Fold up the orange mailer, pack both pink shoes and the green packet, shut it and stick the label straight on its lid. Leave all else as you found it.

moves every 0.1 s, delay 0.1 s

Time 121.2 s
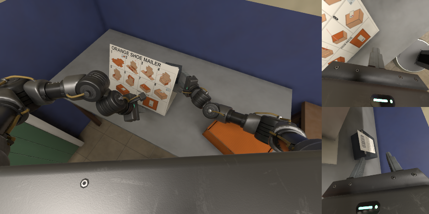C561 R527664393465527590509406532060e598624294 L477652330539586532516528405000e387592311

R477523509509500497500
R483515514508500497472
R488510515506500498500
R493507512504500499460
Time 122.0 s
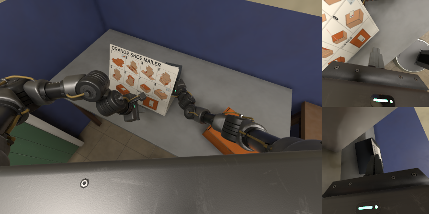C561 R515675403466513593505401516000e571630298 L477652330539586532516528405000e387592312

hold
R500492499501500499500
R502481497503500499500
R510471494504500499500
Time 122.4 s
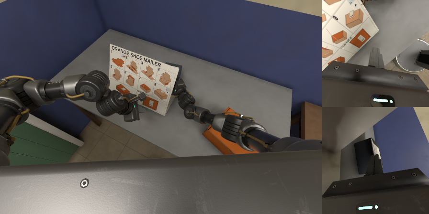C561 R515674402466513593504401515000e572630298 L477652330539586532516528405000e387592311

R520467490503500499500e541492499
R529464485501500500500e552487496
R533465482498500501500e556485492
R528472483497500501500e547486491
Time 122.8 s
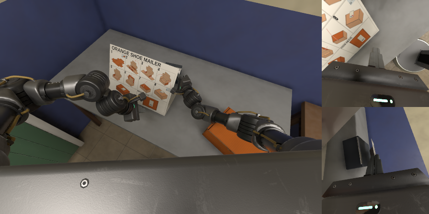C561 R522660398466510594503401512000e589627297 L477652330540586532516528405000e387592312

R521480485498500501500
R518484486498500501500
R517485487498500501500
R511491492
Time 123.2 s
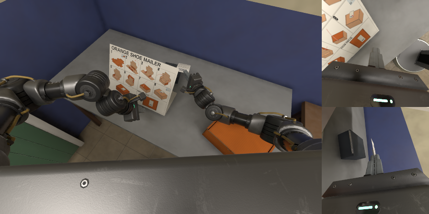C561 R534649391467514593505401516000e608620292 L477652330540586532516528405000e387592312

R504497497
hold
hold
hold
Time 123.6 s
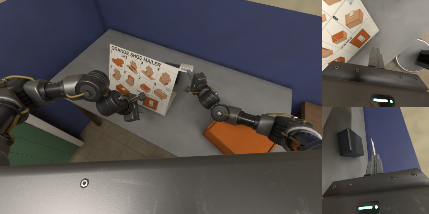C561 R535648389466514593505402517000e609620291 L476652330539586532516528405000e387592312

hold
hold
R499500500
R499500500
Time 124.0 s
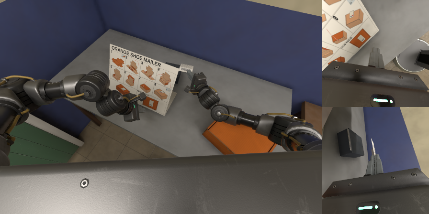C561 R535648389466514593505402517000e609620291 L476652330539586532516528405000e387592312

hold
hold
hold
B500500498
B500500491
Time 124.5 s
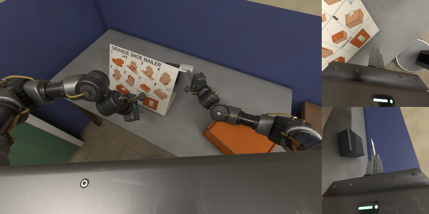C561 R535648389466514593505402517000e609620291 L476652330539586532516528405000e387592312

B500500481
R501500500 L501500500 B500500470
R502500499 B500500460
B500500451
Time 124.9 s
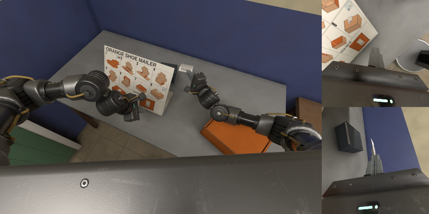C561 R536648389467514593505402517000e611620289 L477652330540586532516528405000e389592313

R502500500 B500500444
L501500500 B500500438
B500500431
B500500426
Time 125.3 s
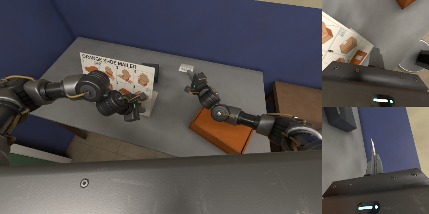C561 R536648389467514593505402517000e609620291 L477652330540586532516528405000e387592312

R501500499 B500500423
B500500422
B500500421
B500500421
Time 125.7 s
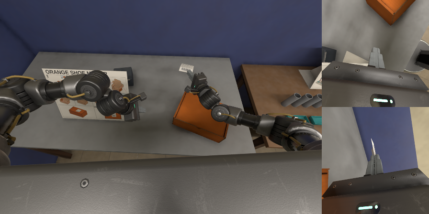C561 R536648389466514593505402517000e609620291 L477652330539586532516528405000e387592311

B500500423
B500500428
B500500433
B500500439
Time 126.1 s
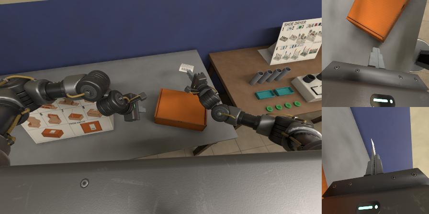C561 R536648389466514593505402517000e609620291 L477652330539586532516528405000e387592312

B500500445
B500500453
R499500500 B500500462
B500500472
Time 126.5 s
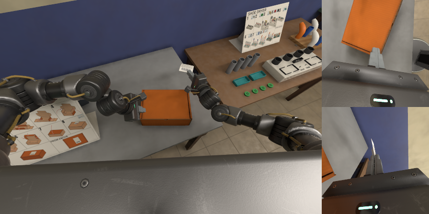C561 R536648389466514593505402517000e609620291 L477652330539586532516528405000e387592312

R498499500 B500500481
R498499500 L498500499
R498499500
hold
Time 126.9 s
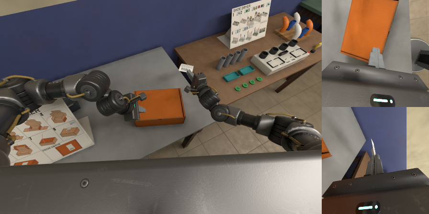C561 R535648389466514593505402517000e609620291 L477652330539586532516528405000e387592312

R499500500
hold
hold
hold
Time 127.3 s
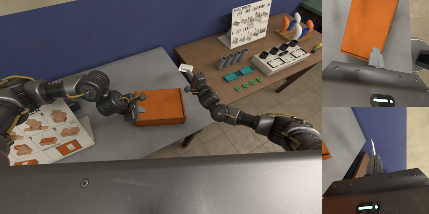C561 R535648389466514593505402517000e609620291 L477652330539586532516528405000e387592311

hold
R490501480500497500500
R481503460500493500500
R477503452500492500500
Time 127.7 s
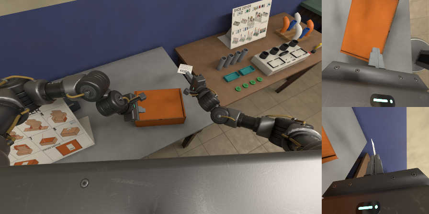C561 R532648383463514592504402517000e610620290 L477653330539586532516528405000e387592311

R477503453500492500500 L500500501
R477504453500492500500 L499501514500499500500
R476504454500491500500e503506485 L498503528
R474504455500491500500e499507487 L498504534500499500500
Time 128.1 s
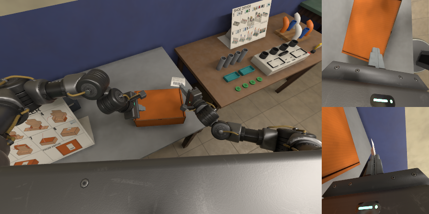C561 R521650360451515586502402518000e612624280 L476653336539586532516528405000e387592312

R471504458501492500500e494510488 L498503535500498500500
R465506463500492501500e486513492 L498503534500498500500
R460507470500492501500e481513496 L497503533500498500500
R462507478500491500500 L497503534
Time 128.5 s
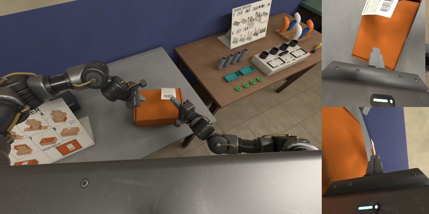C561 R506652344441514579500402518000e607629277 L475655351538586533519528406000e388591313

R471505487500492500500 L498503532501498500500
R484503494500495500500 L499502520
hold
R500500499 L500499500500500500500
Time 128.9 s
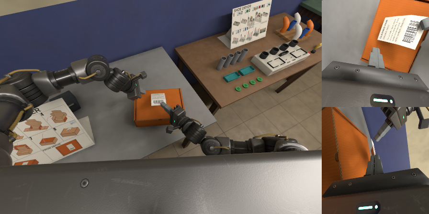C561 R498654340435514575499402517000e603631277 L475656359538586534520528406000e391591314

hold
hold
R501520500495500499500 L516505501
R503538500491499499500 L532510502
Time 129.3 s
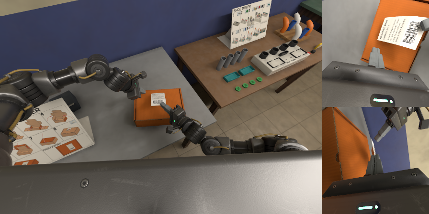C561 R499657340435516574498402520000e603631277 L478656360538586534520528406000e393591315

R503536499 L539512502
R503523498498500500500 L537514502
R500511497 L530521501
L520527501e522513500
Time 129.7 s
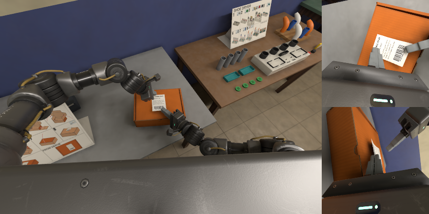C561 R499668340435520573498403525000e601632276 L491662360538586534520528406000e403595318

L510524501
R499499499500500500512 L503518500
R500497500 L500510499
R500496500499500500515
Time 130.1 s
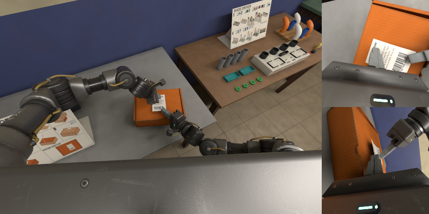C561 R499668340435520573498403525004e602633276 L496670361538586534521528406000e410600318

R500497499
R502498499
R509496491
R518492481500500500535e520493491
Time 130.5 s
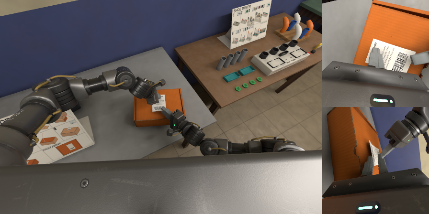C561 R500666339435521573498403526015e602632276 L496670361538586535521529406000e410600317

R524488477
R525486478 L500505499
R528487482 L500499499
R530487486 L500493496
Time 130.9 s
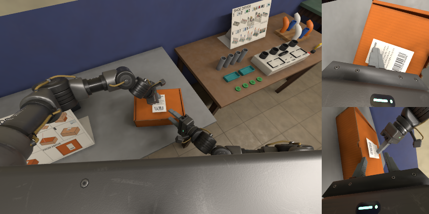C561 R510661329435521573498404526050e612628271 L495670361538586535521529406000e410600318

R532488490 L501494482
R533489491 L502499470
R534489492 L501507476
R535490493 L500511489
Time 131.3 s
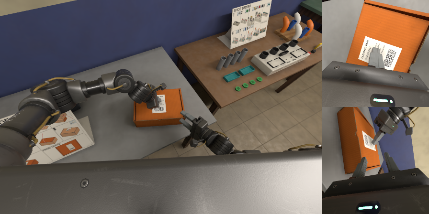C561 R524656324435521573498404526050e625620265 L496669352538586534520528406000e408601316

R534491494e526473494 L500508498
R532492495 L500504500
R520495497 L500498499
L501493496
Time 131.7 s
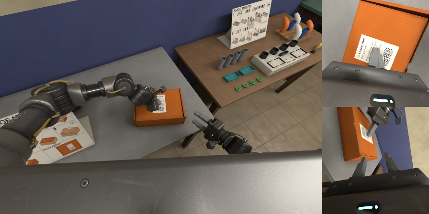C561 R538652322435521573498404526050e636609262 L496670351538586534521528406000e408603315

L502494482
L502499471e497504496
L501507476
R500500500 L500510490
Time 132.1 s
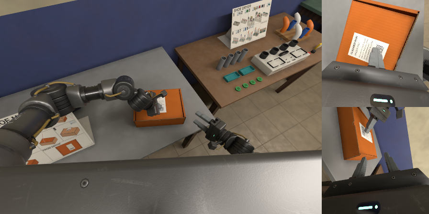C561 R538652321435521573498404526050e637608261 L497669343538586534520528406000e407603314

L500508498
L500505500
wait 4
R501500501
hold
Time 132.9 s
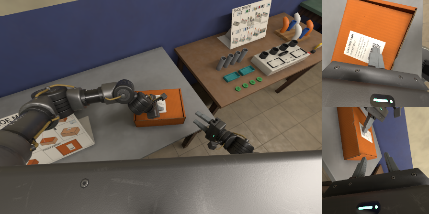C561 R538652322435521573498403526050e637607262 L497671342538586534521528406000e407605313

hold
hold
L497485500
L492467499499500500540
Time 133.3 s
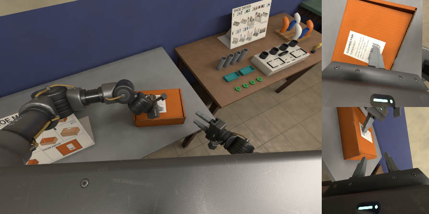C561 R539652322435521573498403526050e637607262 L496670342538586534521528406000e407605313

L480462497500500500540
L466471493500500501540
L458479492500500500540
R499500500 L455483491500500500533e457482489
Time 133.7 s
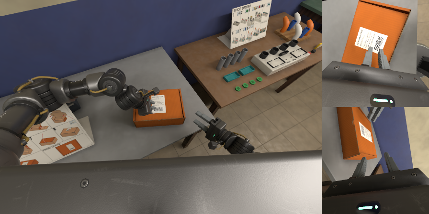C561 R539652322435521573498403526050e637607261 L486656339538586534521528406025e399598315

L454486491
L454486491
L455486491
L459487491
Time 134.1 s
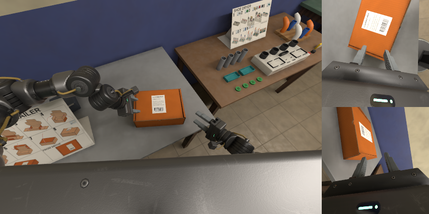C561 R539652322435521573498404526050e637607261 L466650335537586534520528406050e381591308

L474493494
hold
L500500501
hold
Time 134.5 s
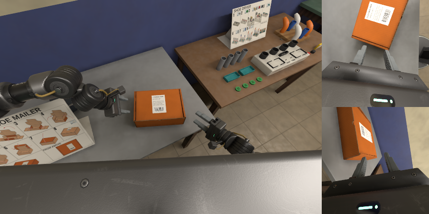C561 R539652322435521573498403526050e638607262 L457648334538586534520528406050e370587301

hold
hold
hold
L499501499
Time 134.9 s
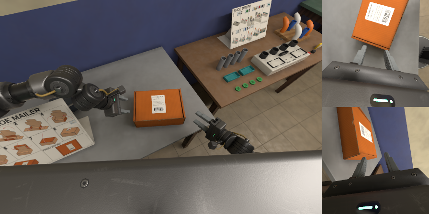C561 R539652322435521573498403526050e637607261 L457647334537586534520528406050e370587302

hold
L500500500
hold
hold
